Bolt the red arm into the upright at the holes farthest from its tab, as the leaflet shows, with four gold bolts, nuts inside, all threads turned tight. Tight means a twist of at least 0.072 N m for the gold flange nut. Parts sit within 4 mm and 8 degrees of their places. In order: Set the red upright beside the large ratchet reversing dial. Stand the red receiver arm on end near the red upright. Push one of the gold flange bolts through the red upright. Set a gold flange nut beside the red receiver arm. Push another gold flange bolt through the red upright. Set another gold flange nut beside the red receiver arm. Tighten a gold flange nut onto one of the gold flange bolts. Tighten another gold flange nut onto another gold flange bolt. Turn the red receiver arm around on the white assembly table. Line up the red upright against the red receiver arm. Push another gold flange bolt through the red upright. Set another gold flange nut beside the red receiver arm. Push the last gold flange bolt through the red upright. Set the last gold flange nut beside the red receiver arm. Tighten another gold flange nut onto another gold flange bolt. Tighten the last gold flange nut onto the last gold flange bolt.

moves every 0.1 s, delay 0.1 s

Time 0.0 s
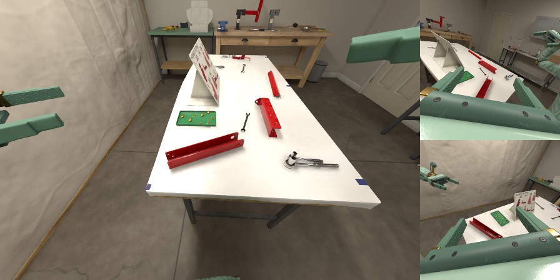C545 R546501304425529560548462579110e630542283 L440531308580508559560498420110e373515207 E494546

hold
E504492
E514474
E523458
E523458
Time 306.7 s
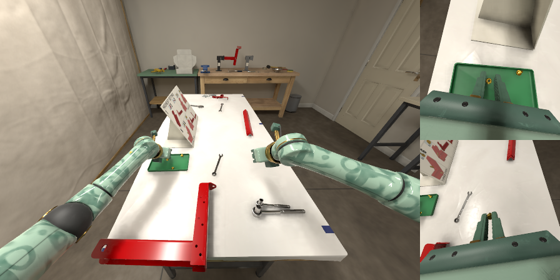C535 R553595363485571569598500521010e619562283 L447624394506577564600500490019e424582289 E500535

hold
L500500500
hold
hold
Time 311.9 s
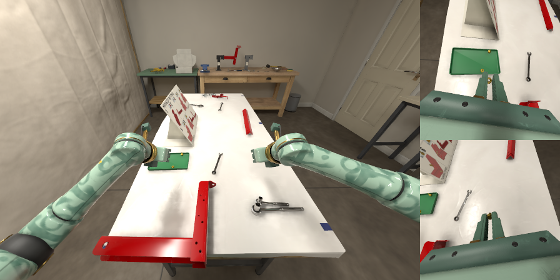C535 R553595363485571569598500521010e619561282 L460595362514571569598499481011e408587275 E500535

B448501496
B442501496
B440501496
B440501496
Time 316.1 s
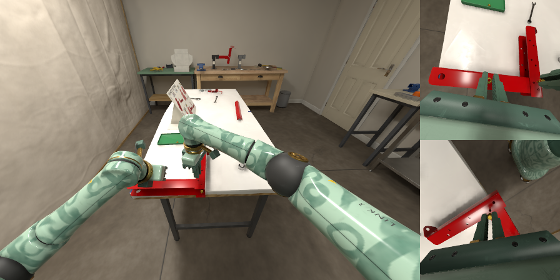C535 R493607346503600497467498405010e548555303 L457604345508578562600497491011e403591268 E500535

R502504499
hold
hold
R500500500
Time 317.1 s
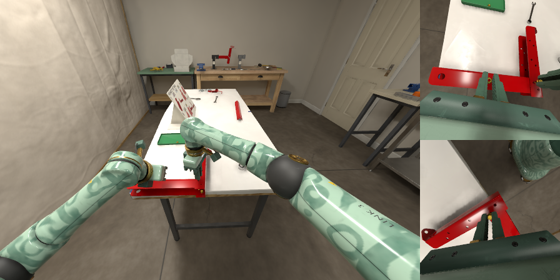C535 R493610346503600497467498405010e549556303 L457604345508578562600497491011e403591269 E500535

R500503499
R500503499
R500503500
R501504500
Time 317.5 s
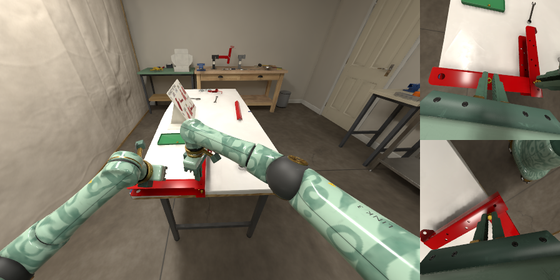C535 R493611346503600497467498405010e549556303 L457604345508578562600497491011e403591269 E500535

R501506500
R500500500
hold
hold
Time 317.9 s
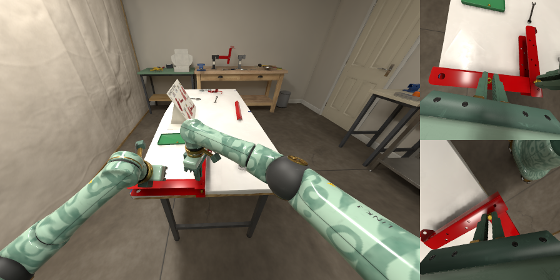C535 R493611346503600497467498405010e548556303 L457604345508578562600497491011e404591268 E500535

hold
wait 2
R501500499
R501501499
hold
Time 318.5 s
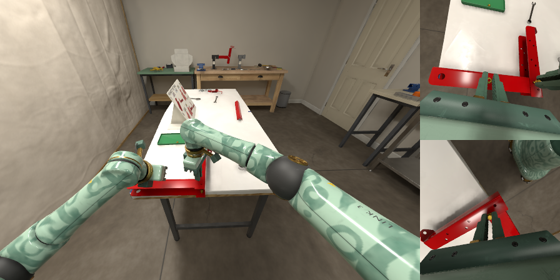C535 R494611346503600497467498405010e549557303 L457604345508578562600497491011e404591269 E500535

R500502499
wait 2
R501502499
hold
R500502499
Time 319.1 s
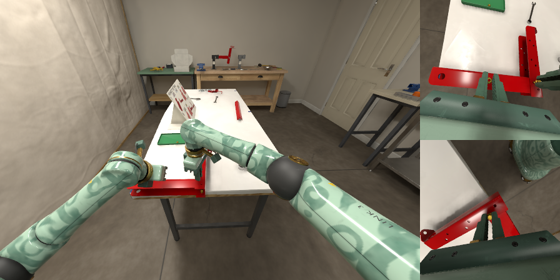C535 R494611346503600498468499405010e549557303 L457604345508578562600497491011e404591269 E500535

R499502499500500500500
hold
R500502500
R499502501
hold
R501501501
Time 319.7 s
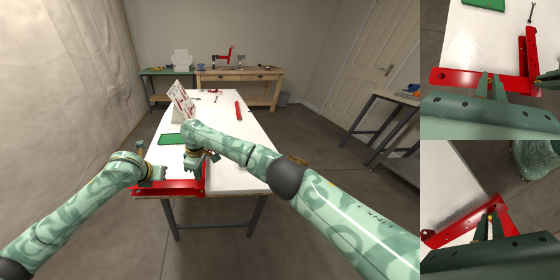C535 R493611347503600497468499405010e548557303 L457604345508578562600497491011e403591269 E500535

R502501500
R502502499
R503502499
R503502498
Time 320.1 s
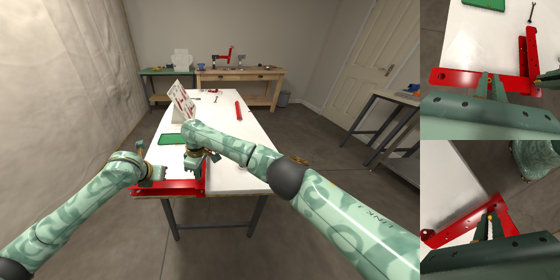C535 R494611346502600498468499405010e549557303 L458604345508578562600497491011e404591269 E500535

R503502497
R501502498
R499502498
R497502498
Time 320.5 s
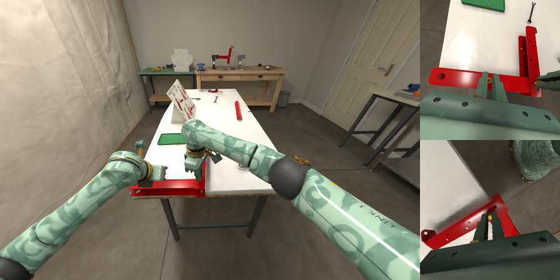C535 R494611346503600498468499405010e550557304 L457604345508578562600497491011e403591269 E500535

R497502499
R497502499
R496502500
hold
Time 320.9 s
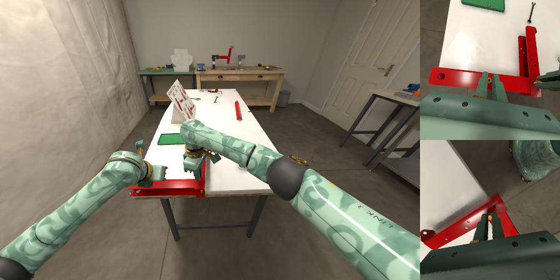C535 R493611346503600498468499405010e549557303 L457604345508578562600497491011e403591269 E500535

R500500500
R501500500
R501501500
R500502499
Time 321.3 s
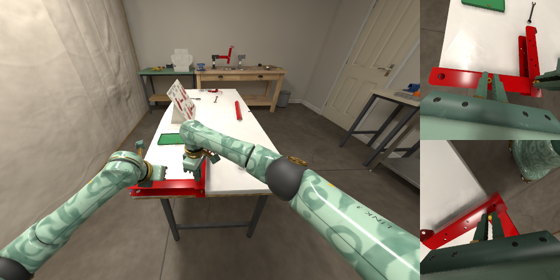C535 R493611346503600498468499405010e548557303 L457604345508578562600497491011e403591269 E500535

R500502499
R500502500
R500502500
R500502499
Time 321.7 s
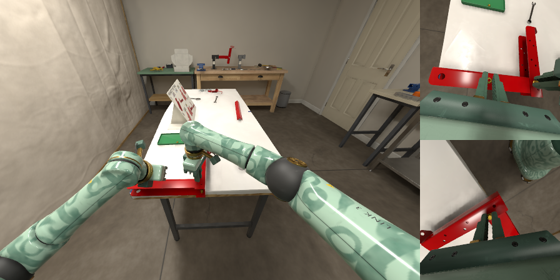C535 R493612346503600497468499405010e548557303 L457604345508578562600497491011e403591269 E500535

R501502499
R501502500
R500502500
R500502499
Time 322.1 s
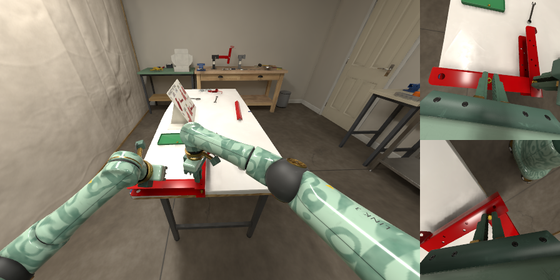C535 R493613346503600497468499405010e548558303 L457604345508578562600497491011e404591269 E500535

R500502499
hold
R500503499
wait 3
R500502499
hold
R500500500
hold
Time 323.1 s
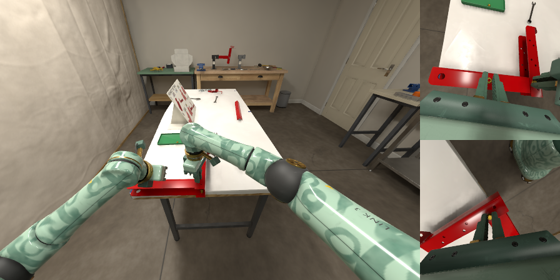C535 R493614346503600498468499405010e548558303 L457604345508578562600497491011e403591269 E500535

hold
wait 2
R500500500500500500510
R500500500500500500508
hold
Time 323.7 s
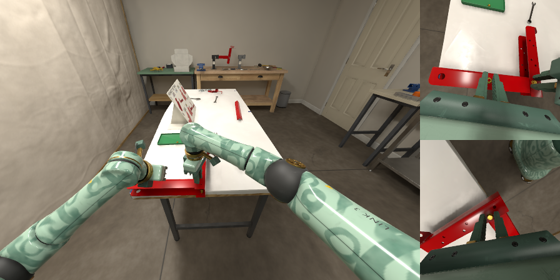C535 R493614346503600497468498405020e548558303 L457604345508578562600497491011e403591269 E500535

R500499499
hold
hold
R501492500
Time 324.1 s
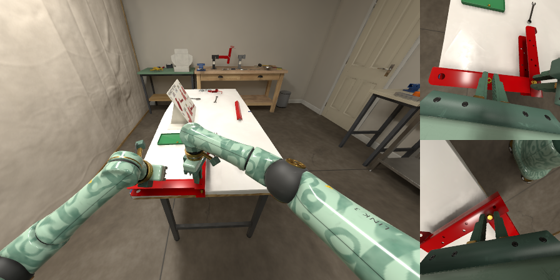C535 R493614346503600497468498405018e548558303 L457604345508578562600497491011e403591269 E500535

R503485499501497499500 L502500499
R512481499503489497500 L511500499
R523481499505481494500 L522501499
R534485500508472491500 L538503500
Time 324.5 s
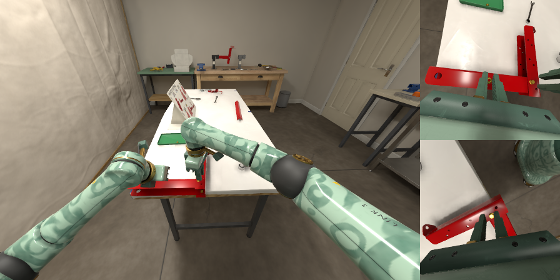C535 R497607346506600502479503402018e552556304 L461604345508578562600497491011e405591269 E500535

R540490500509465489500 L548505500
R542493500510463488500 L542510499
R542494500510462487500 L529514499e524510502
R541493499510462487500 L515514498
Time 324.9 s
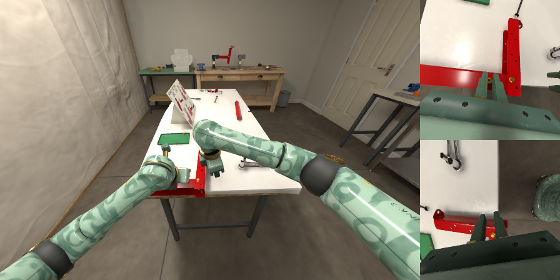C535 R514603346515596523532517407018e568557305 L478608345508578562600497491011e418595276 E500535

R541492500510463487500 L504510499
R540493500510463487500 L500506499
R539493500510463488500
R539493499510463488500
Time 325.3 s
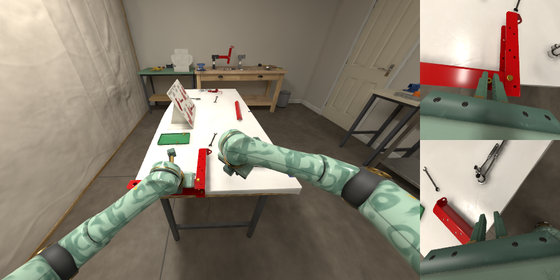C535 R532600347512587547580520443018e590562301 L481612345508578562600497491011e421597275 E500535

R538493499510463488500
R537493499510463488500
R535493498510465488500
R527493498508472491500
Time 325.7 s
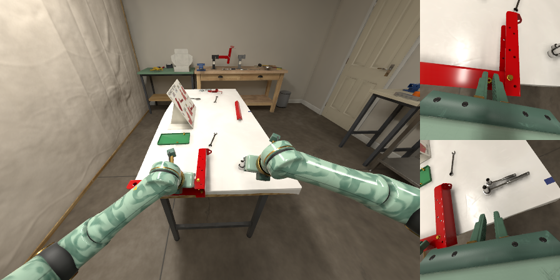C535 R548597347495578563600508498018e614564287 L481612345508578562600497491011e421597274 E500535

R517495499505481494500
R508498499503490497500
hold
hold
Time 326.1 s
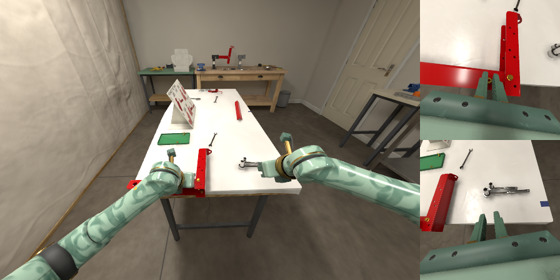C535 R555595346485574566597500522018e626562276 L481612345508578562600497491011e421597274 E500535

R500500500
hold
L500501500
L500502500
L500503499
L500503499
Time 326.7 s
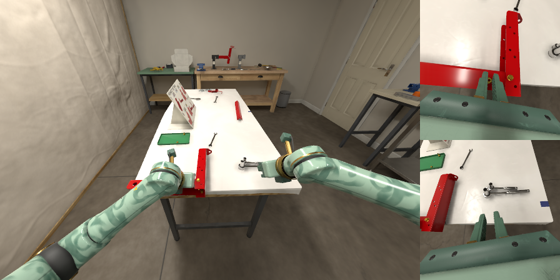C535 R555595346485574566598500522018e626562276 L481612345508578562600497491011e421597274 E500535

L500502499
L500502500
L500500500
hold
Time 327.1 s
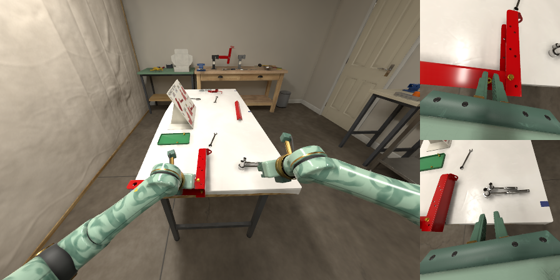C535 R555595346485574566598500522018e626562276 L481613345508578562600497491011e421597274 E500535

hold
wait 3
L500500500500500500511
hold
hold
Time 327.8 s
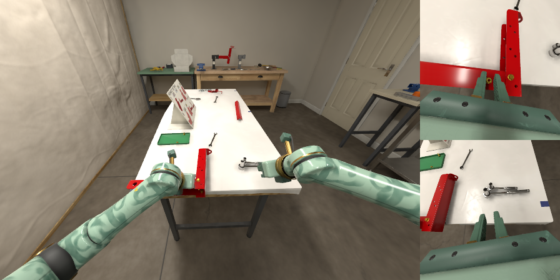C535 R555595346485574566598500522018e626562276 L481613345508578562600497491022e421597274 E500535

L500499499
hold
hold
L500492500
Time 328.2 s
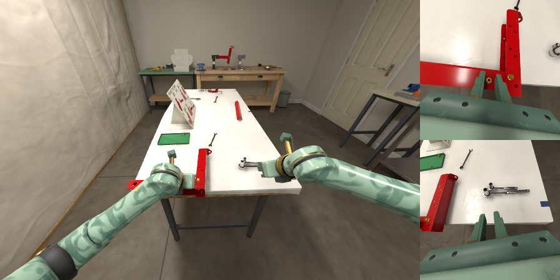C535 R555595346485574566598500522018e626562276 L481613345508578562600497491022e421597274 E500535

L500485500
L500482499
L500484499
L500490500
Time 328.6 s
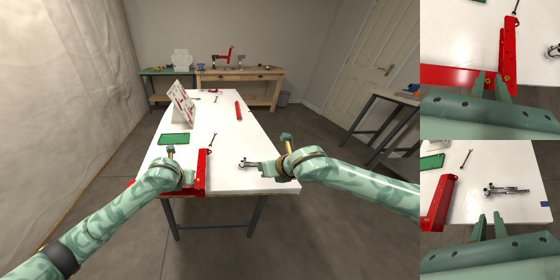C535 R555595346485574566598500522018e626562276 L481607345508578562600497491022e422596276 E500535

hold
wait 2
L500499500
L498496501501501500500e493495502
L493491503503503501500e480485506
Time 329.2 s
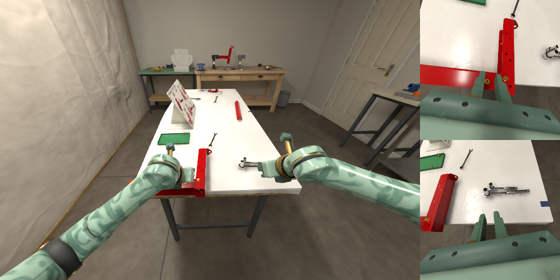C535 R555595346485574566598500522018e626562276 L481605345508578562600497491022e422595277 E500535

L487488504504505501500e468474508
L480487504504506502500e459465506
L473485503504506502500e453458503
L468486500502505501500e453455497
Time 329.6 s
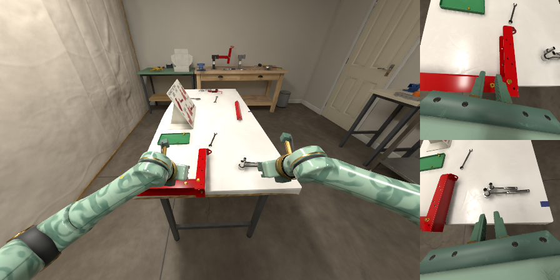C535 R555595346485574566598500522018e626562276 L475601347510575565599500484022e410585280 E500535

L466489497e457456491
L468490496e464461487
L474493495499500499500e474471487
L484495496e484482491
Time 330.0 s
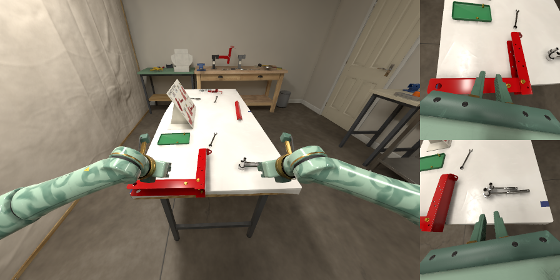C535 R555595346485574566598500522018e626562276 L461596346512574566598502480022e391567276 E500535

L493498498499500499500
L498499500
hold
hold
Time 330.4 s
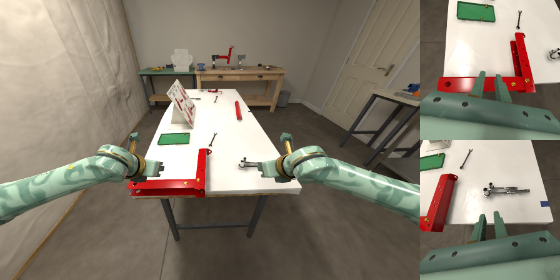C535 R555595346485574566598500522018e626562276 L457595345513574565598500480022e387562274 E500535

hold
B501500500
B503500500
B506500500
B508500500
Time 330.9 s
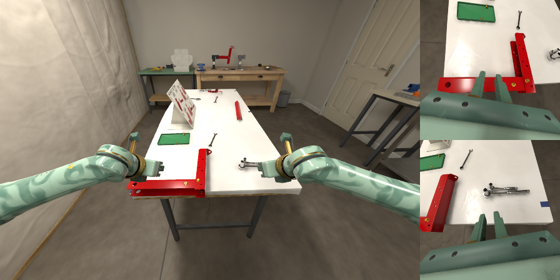C535 R555595346485574566598500522018e626562276 L457595345513574566598500480022e387562274 E500535

B511500501
B514500501
B515500500
B517500500
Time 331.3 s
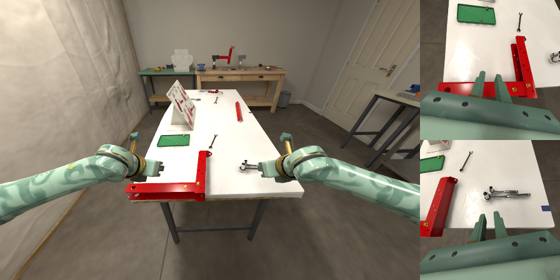C535 R555595346485574566598500522018e626562276 L457595345513574566598500480022e387562274 E500535

B520500501
B521500501
B523500501
B524500501
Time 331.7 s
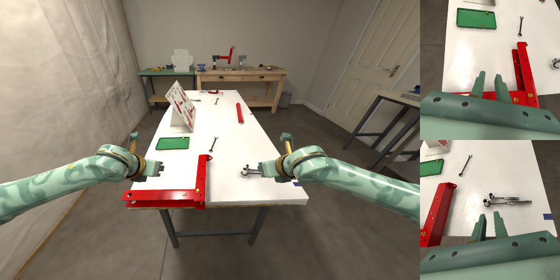C535 R555595346485574566598500522018e626562276 L457595345513574565598500480022e387562274 E500535

B525500501
B526500501
B526500501
B526500501
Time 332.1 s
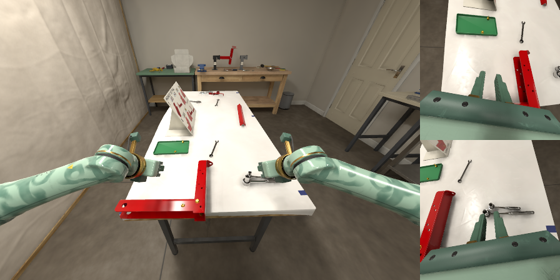C535 R555595346485574566598500522018e626562276 L457595345513574565598500480022e387562274 E500535

B527500501
B526500501
B525500501
B525500501
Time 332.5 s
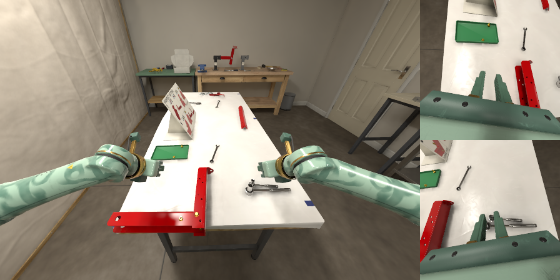C535 R555595346485574566598500522018e626562275 L457595345513574565598500480022e387562273 E500535

B524500501
B522500501
B521500501
B519500501
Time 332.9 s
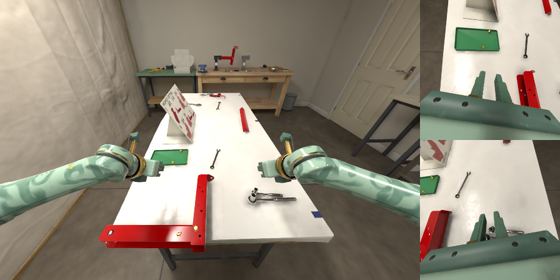C535 R555595346485574566598500522018e626562275 L457595345513574565598500480022e387562273 E500535

B517500501
B515500501
B513500501
B510500500
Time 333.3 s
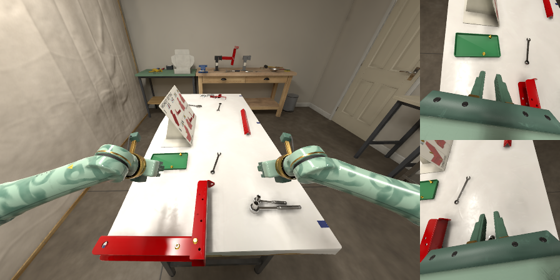C535 R555595346485574566598500522018e626562276 L457595345513574565598500480022e387562274 E500535

B507500500
B505500500
hold
hold
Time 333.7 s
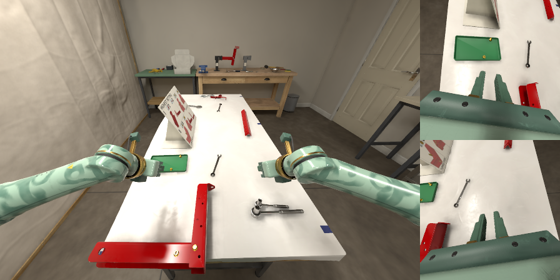C535 R555595346485574566598500522018e626562276 L457595345513574565598500480022e387562274 E500535

hold
L501503508499499500516
L503509519498497500500
L505515532497495500500
